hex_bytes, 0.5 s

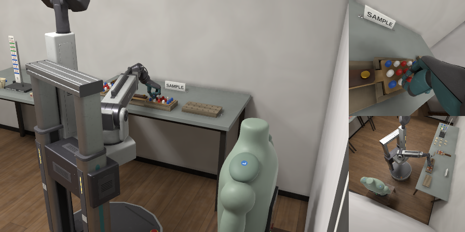R -115 826 2192, 1 100 1, 93 -1 38, 0, tips 17 45 120, 22 57 121, 6 37 87, -9 31 79, -18 32 70. Base. Camera 1673, 1 40 92, 100 -2 0

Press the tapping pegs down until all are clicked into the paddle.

8078067D8800800800FFF7E878682D7ED7537D5800800800800800800800800800800800800
